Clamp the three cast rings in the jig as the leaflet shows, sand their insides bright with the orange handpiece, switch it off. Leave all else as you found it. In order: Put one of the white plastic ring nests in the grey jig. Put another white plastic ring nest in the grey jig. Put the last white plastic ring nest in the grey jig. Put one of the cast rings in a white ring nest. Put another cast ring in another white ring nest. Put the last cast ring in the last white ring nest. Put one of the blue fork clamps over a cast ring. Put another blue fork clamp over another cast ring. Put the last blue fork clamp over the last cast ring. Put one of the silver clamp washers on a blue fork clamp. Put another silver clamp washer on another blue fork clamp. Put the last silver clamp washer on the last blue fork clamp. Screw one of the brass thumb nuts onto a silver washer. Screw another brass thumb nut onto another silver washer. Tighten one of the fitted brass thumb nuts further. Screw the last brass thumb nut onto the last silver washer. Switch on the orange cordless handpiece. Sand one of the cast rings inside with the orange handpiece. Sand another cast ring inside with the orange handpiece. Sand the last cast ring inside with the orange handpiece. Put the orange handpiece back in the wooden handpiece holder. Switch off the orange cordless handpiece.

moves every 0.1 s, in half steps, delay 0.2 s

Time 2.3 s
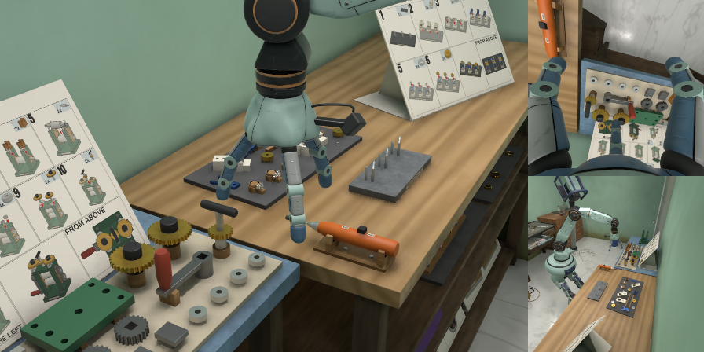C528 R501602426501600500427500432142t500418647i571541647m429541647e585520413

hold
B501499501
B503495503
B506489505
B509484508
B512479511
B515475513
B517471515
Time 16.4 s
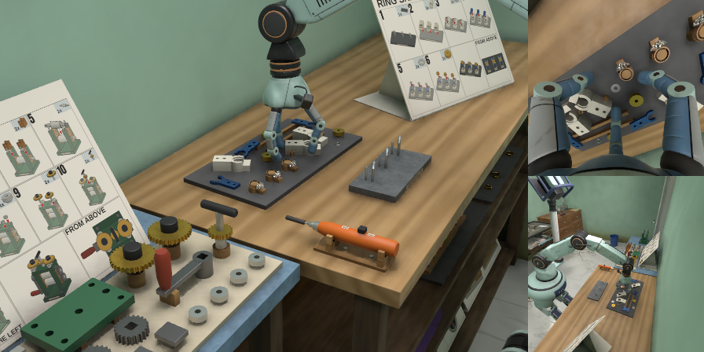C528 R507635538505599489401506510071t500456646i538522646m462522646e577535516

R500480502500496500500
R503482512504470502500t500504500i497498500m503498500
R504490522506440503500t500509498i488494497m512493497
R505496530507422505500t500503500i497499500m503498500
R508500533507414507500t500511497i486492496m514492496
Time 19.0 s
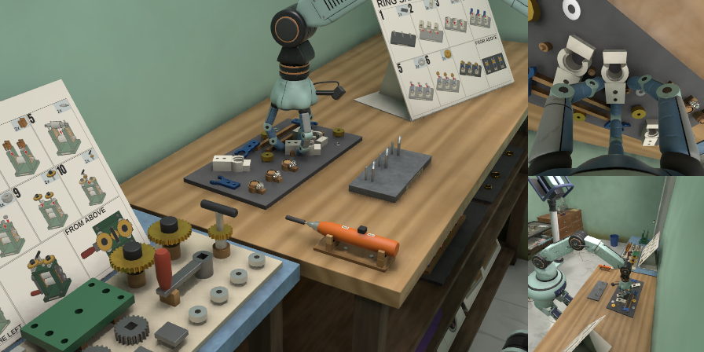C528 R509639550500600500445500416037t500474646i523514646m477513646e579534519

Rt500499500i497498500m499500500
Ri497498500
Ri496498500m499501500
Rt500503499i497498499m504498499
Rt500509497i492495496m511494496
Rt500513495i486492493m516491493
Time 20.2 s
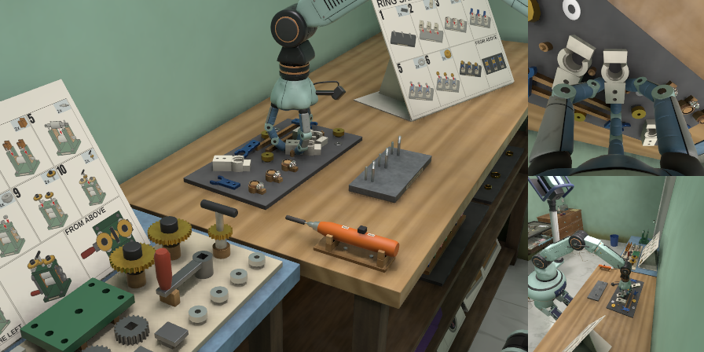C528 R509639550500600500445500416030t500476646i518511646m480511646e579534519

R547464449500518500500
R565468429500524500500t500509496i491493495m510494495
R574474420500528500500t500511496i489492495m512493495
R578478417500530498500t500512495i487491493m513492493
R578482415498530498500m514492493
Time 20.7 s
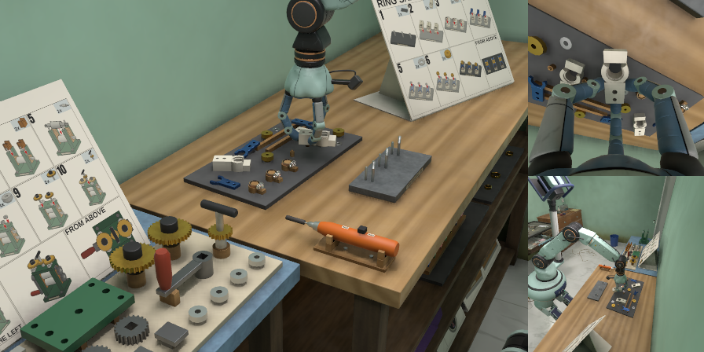C528 R518629541499600500435499424029t500476646i518510645m480511646e587520512

R578488415498530500500t500512495i486491493
R576494418498528500500m513492494
R560500435498522498500
R542504455498516498500
R520504478500508498500t500510496i489492494m510493495
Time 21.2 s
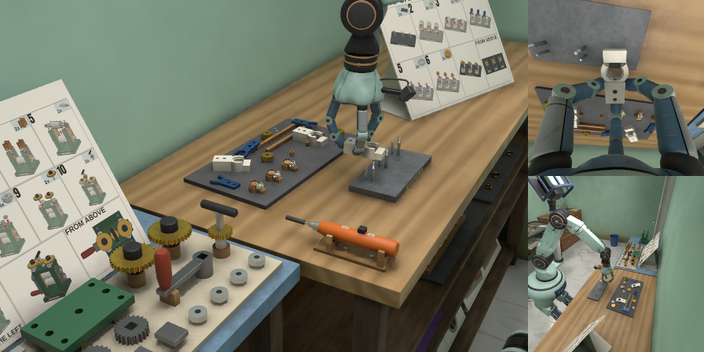C528 R539625519498600501417499444029t500476646i518510646m481511645e603504501

Rt500508497i491494496m508494497
hold
R500500500498500498500
hold
hold
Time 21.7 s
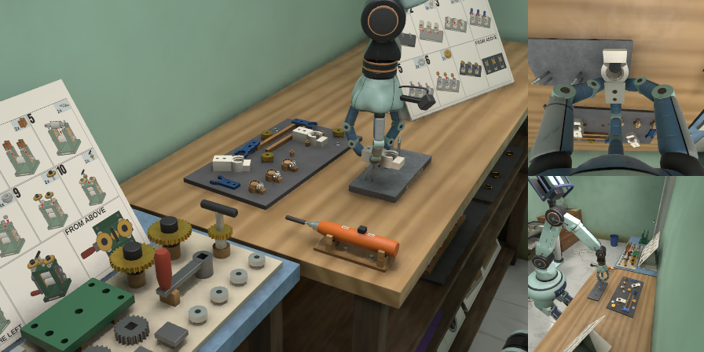C528 R544625513499600501413500450029t500476646i518510646m480511646e606502499

hold
R498502504502500500500
R497502510504500500500
hold
hold
R500504500i492493496m509494496
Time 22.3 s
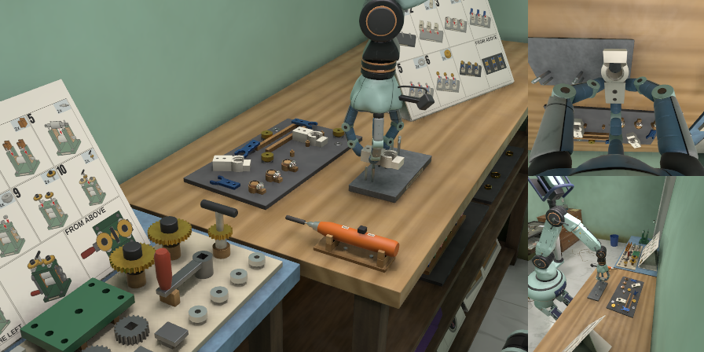C528 R544626514500600501413501450029t500476646i518510646m480511646e606502499

R500508500
R500510500
R500510500500498500500
R500512500
R500512500500498500500
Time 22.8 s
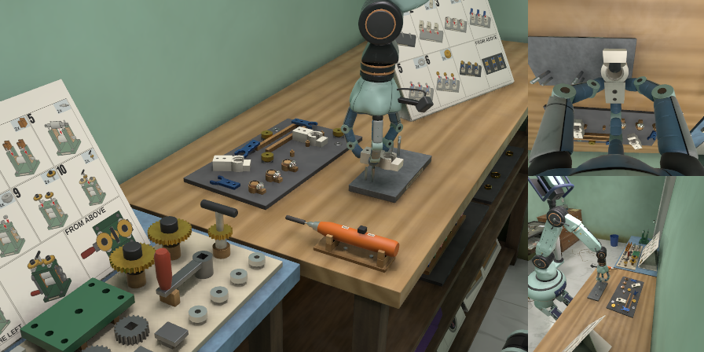C528 R544627514500600502413501450029t500476646i519510646m480511646e605503500

R500512500
R500508500500502500500
R500504500500506500500
R500502502500508500500
R500502502500508500500
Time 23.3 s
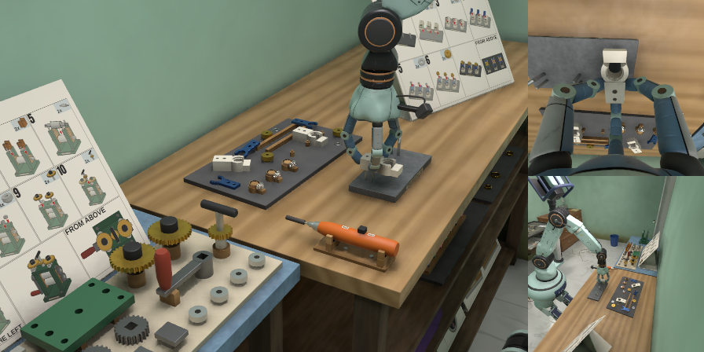C528 R544630514500600502414501450029t500476646i519510646m480511646e603504500

R500506500
R500510500
R500510500
R500510500500498500500
R500512500500496500500
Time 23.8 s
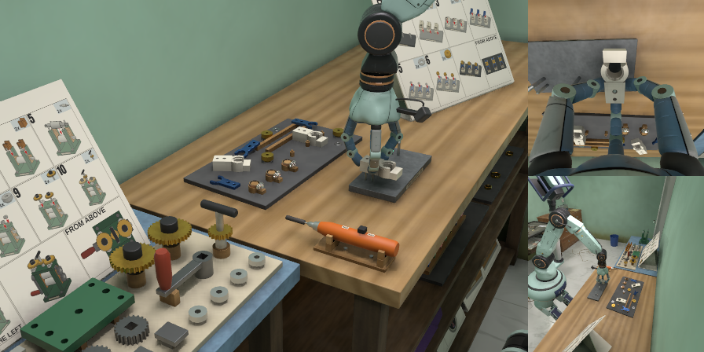C528 R544631514500600502411501454029t500476646i519510646m481511646e602505500

R500512500
R500510500500498500500
R500510500500496500500
R500510500t501509496m507494496
R500510500500504500500
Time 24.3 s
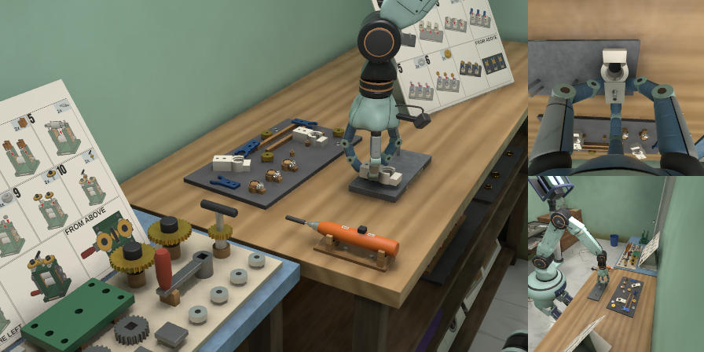C528 R544635514500600502412501452029t500476646i519510646m481511646e600506501

R500510498500516500500
R500508498500518500500
R500504500500510500500
Rt501510496i491493495m508494496
Rt501511496i489492494m510493495
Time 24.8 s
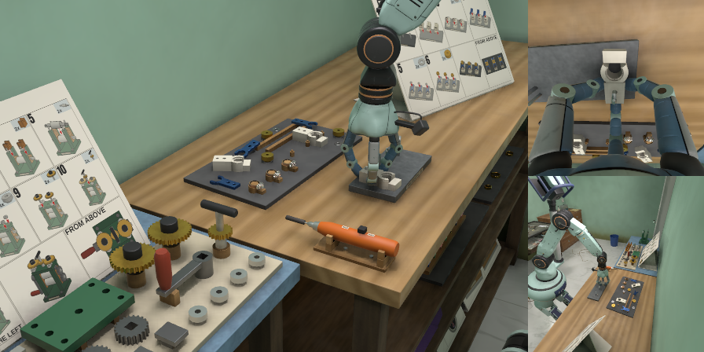C528 R544637514500600502409501458029t500475646i519510646m480511646e598507501

Rt501512495i488491493m512492494
Rt500506498i494495497m506496497
Rt500499500i500500501m499500500
Rt500498500i502501500m498501500
Rt500498500i502501500m498501500
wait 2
R500488500
R500466500
R482458504500496502500t500497500i503501500m497501500
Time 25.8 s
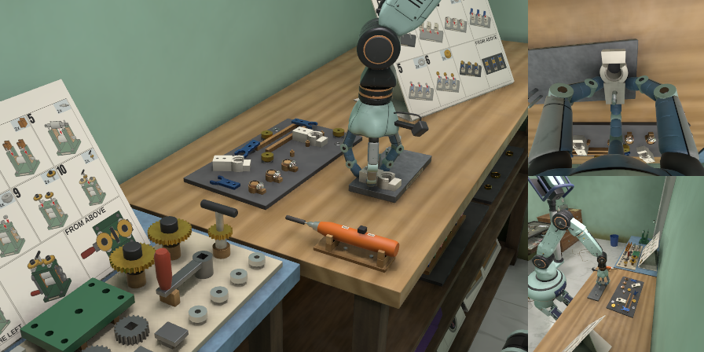C528 R544637514500600502409501460035t500473646i521511646m479512646e598507501

R449468513502490502500i504503500m496502500
R420484522502482502500i505503500
R404494526502478504500i503503501m497502501
R398500529502476504500i502502501
R394502529500476504500
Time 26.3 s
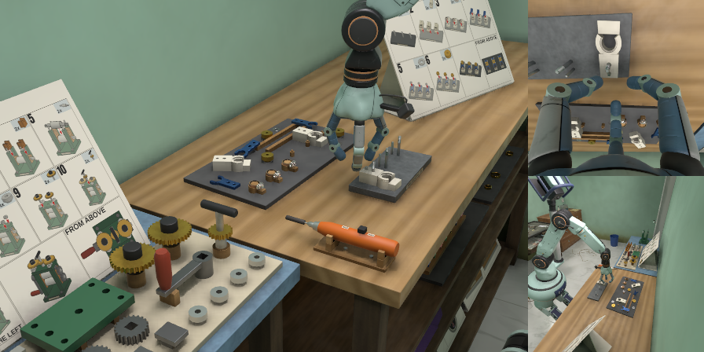C528 R534630517499600502412500453042t500470646i525513646m475514646e598508501

R392504529501476506500
R394506527503476506500
R396508527503474506500t500499500
R394508529501474506500
R395510531501476506500
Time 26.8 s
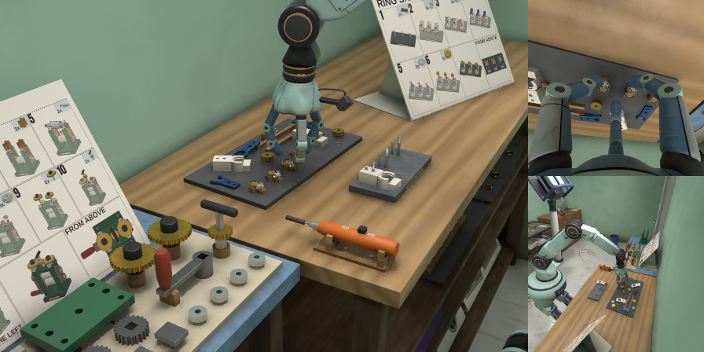C528 R506630524495600503425498434045t500470646i526515647m474515646e582523505

R394510529501478506500
R410510523501480506500
R434510519501484506500
R459508512500490504500
hold
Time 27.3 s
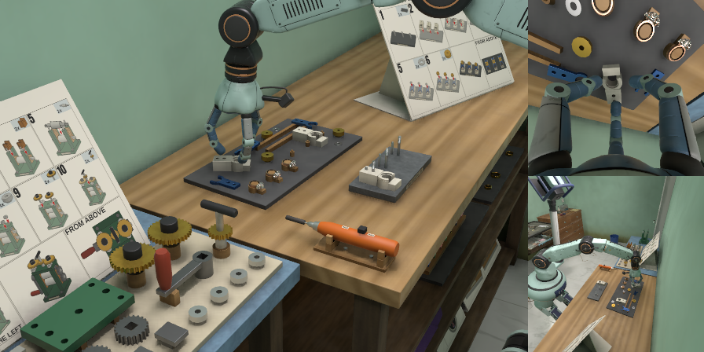C528 R479632531492600501441496419045t500469646i526515647m474515646e566551509

hold
hold
hold
R498514500500500502500
R496526500
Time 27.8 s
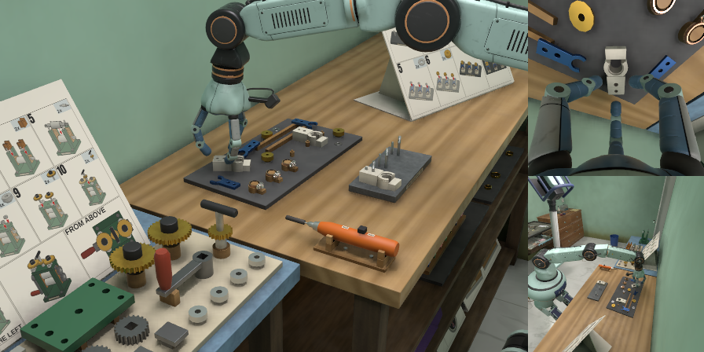C528 R473633533490599501445495417045t500469646i526515647m474515646e563562509

R496526500
R498518500
R500510500
hold
hold
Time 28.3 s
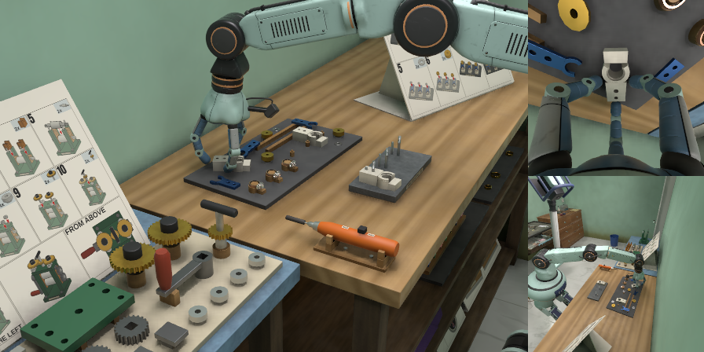C528 R473638533489599501445495417045t500469646i526515647m474515646e563564509

Rt500504500i496498500m504498500
hold
R500500500500498500500t500504501i495498500m504498500
Rt500504501i496497500m504498500
Rt500504500i496497500m504498500
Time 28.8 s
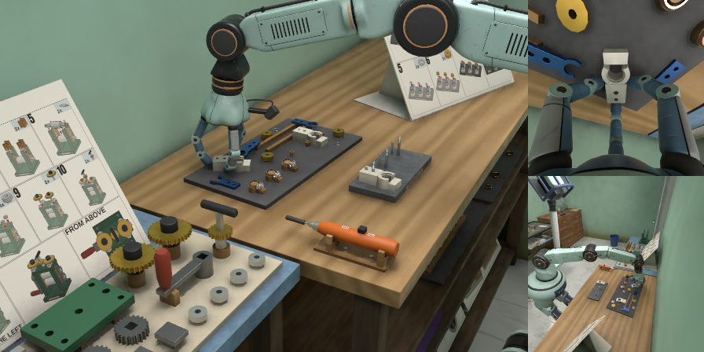C528 R473639533489599501445495416038t500472646i523513647m477514647e563564509

Rt500506500i495497500m504497500
Rt500501499i499499499m501499499
Rt500506498i493496497m507496497
Rt500511495i487492493m513493493
Rt500514494i483490491m516491492
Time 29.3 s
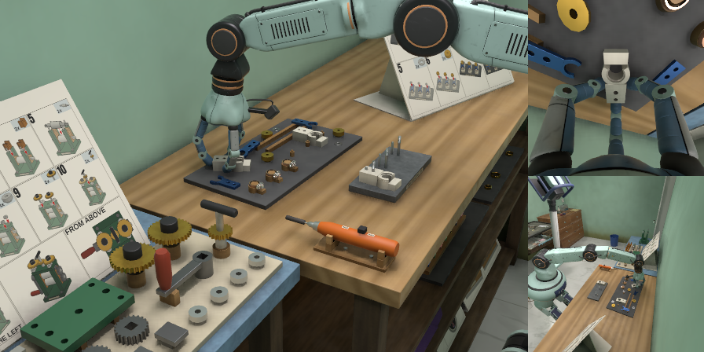C528 R473639533489599501446495416032t500476647i520512647m479512647e563564509

Rt500511495i486491493m513493494
Rt500508497i489493495m510494496
hold
hold
R500488500
R504476500500502500500
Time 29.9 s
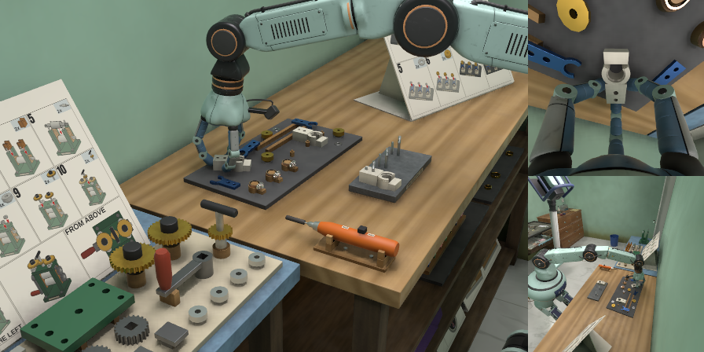C528 R473639533489599501446495416029t500477646i519511646m481511646e563564509

R528472497500506500500
R554474496500510500500
R580472496500512500500t500509496i489492494
R600474494500516498500t500511495i487491493m512494494
R614476492500520498500t500512495i485490492m514493493
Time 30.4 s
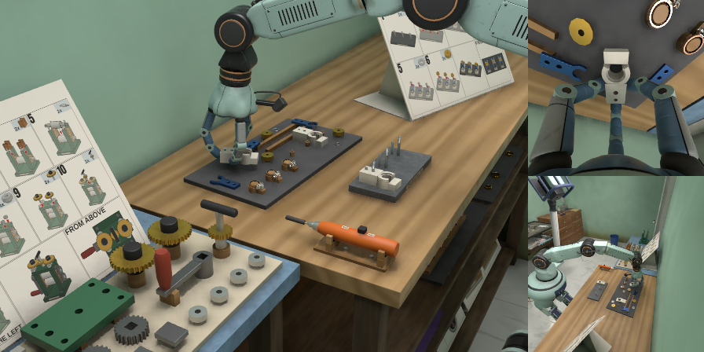C528 R478634532489599501442495418029t500477646i519511646m481511646e567550509

R620480491500520498500m515492493
R624482491500520498500t500512495
R622486491500522496500
R620488491500522496500
R620488491500520496500
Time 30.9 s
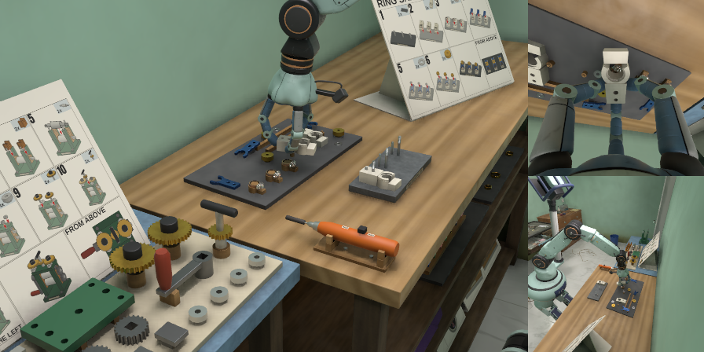C528 R508628531488599504429494430028t500477646i519511646m482511645e586519507

R622490493500520496500
R620494493500520496500
R604500493500518496500
R578504496500514496500
R550506497500510496500
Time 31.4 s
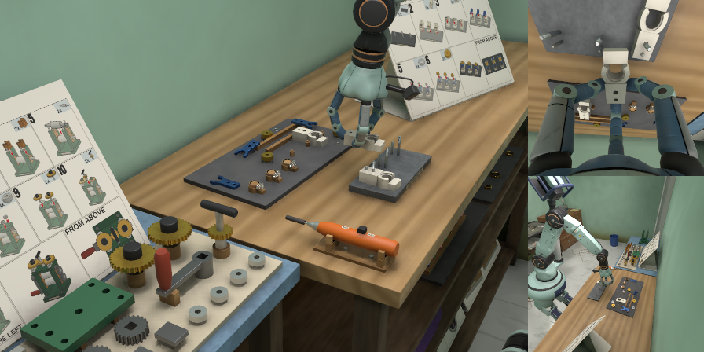C528 R538625529490599506418495443028t500477646i519511646m482511645e607502503

R522504498t500510496i487491493m511494495
Rt500508497i489492495m508495497
hold
hold
R500500502m509495496
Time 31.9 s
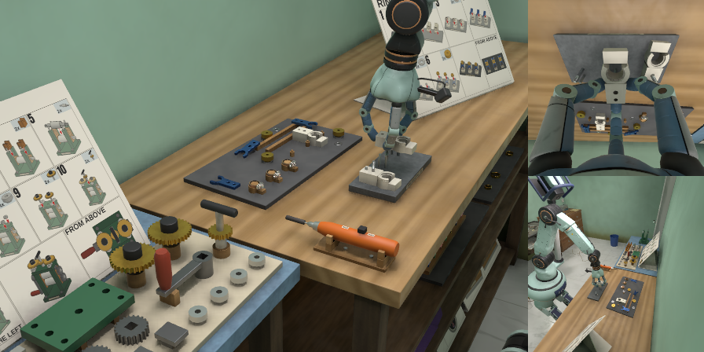C528 R553625528492599507413496451028t500477646i519511646m482511646e613499502

R498502502498502498500
R498506502498502496500
R498508502
R500510500500498500500
R502512500
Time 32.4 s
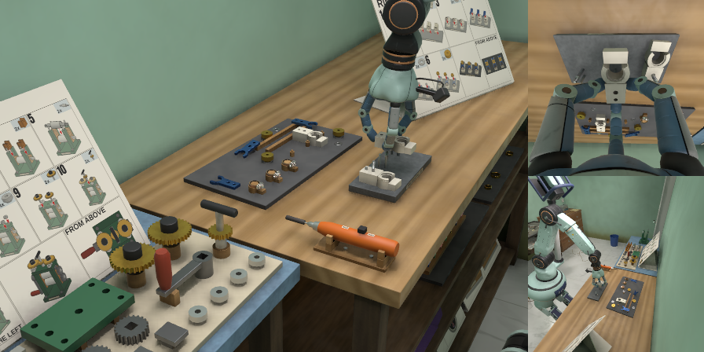C528 R553626528494600506412497452029t500477646i519511646m481511646e612500502

R502512500500498500500
R500510500
R500510500500498500500
R500510500500500500500
R500508500500504500500
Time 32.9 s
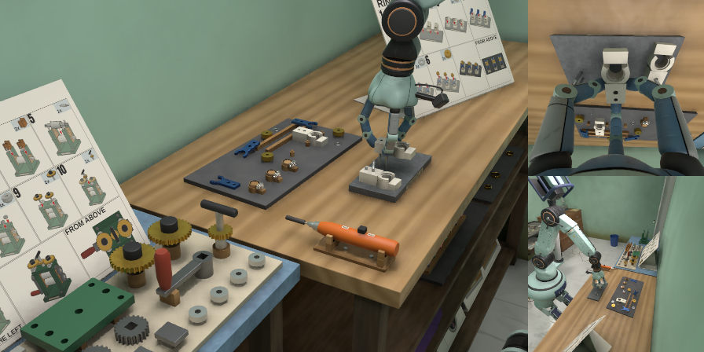C528 R553629528494600506413497451029t500477646i519511646m481511646e610501503

R500504500500508500500
R500502500500510500500t500510496i488492494m510494496
R500504500t500511496i486491493m511493495
R500510500t500512495i485490492m513492494
R500500500t500513495i484489492
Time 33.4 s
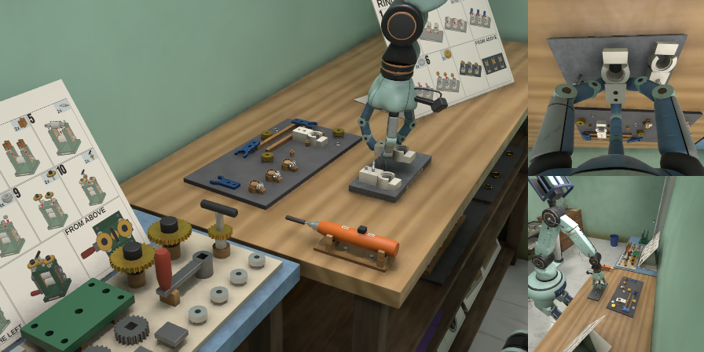C528 R553630528494600506411497455029t500477646i519511646m481511646e609501504

hold
hold
hold
hold
hold
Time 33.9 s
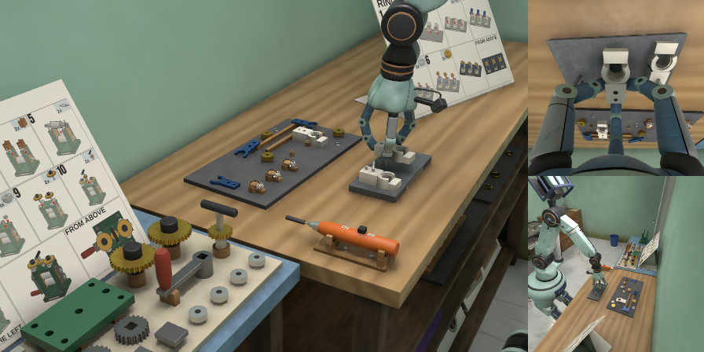C528 R553631528494600506410497456028t500477646i519511646m482511646e609501504

hold
R500498500500492500500
R498498498500484500500
R498500498500488500500
hold
R500500500500504500500
R500502500500510500500
